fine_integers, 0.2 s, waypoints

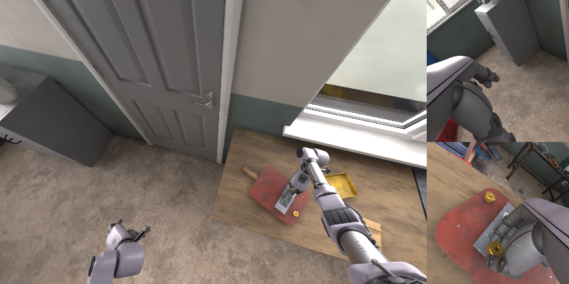R 282 -486 59, 2 1 -100, -72 69 -1, 17, tips 15 30 124, 22 63 126, 5 62 125, -12 43 56, -28 41 51. L 294 325 179, 13 2 -99, -61 -79 -9, 96, tips 15 12 123, 26 -105 124, 5 -106 125, -16 -106 122, -40 -102 103. Base. Head -15 63. Camera 221 -16 952, 44 -12 -89, -26 -97 0
28234,-48606,5944,-12226,28747,24,1746,1466,2977,12400,2182,6254,12574,500,6191,12481,-1179,4316,5604,-2784,4060,5065,29385,32486,17892,-29098,10071,-1753,9600,1501,1197,12309,2592,-10542,12444,500,-10618,12530,-1612,-10640,12166,-3973,-10203,10318,0,0,0,-2606,10986

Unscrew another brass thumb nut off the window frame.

28241,-48517,6344,-14501,27810,22,256,1706,4982,11756,2092,5070,12198,500,5368,12156,-1171,4324,5606,-2763,4067,5059,29365,32499,17897,-29110,10087,-1757,9600,1500,1195,12310,2591,-10540,12445,500,-10616,12531,-1612,-10640,12166,-3972,-10202,10319,-10,-10,5,-2598,10986
